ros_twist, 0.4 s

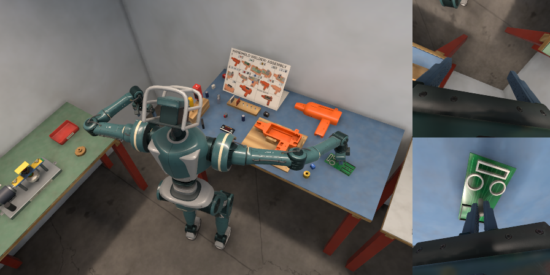R 344 -770 33, 2 -25 -97, 100 8 0, 10. L 299 386 154, 1 0 -100, 1 100 0, 110. Base. Camera -641 -509 1471, 53 29 -80, 33 -94 -12

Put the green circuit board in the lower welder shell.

right_twist: {linear: {x: 0.000, y: 0.002, z: 0.037}, angular: {x: 0.00, y: 0.00, z: 0.00}}
right_gripper: {position: 0.000}
left_twist: {linear: {x: 0.000, y: 0.000, z: 0.000}, angular: {x: 0.00, y: 0.00, z: 0.00}}
left_gripper: {position: 0.110}
cmd_vel: {linear: {x: 0.000, y: 0.000}, angular: {z: 0.000}}
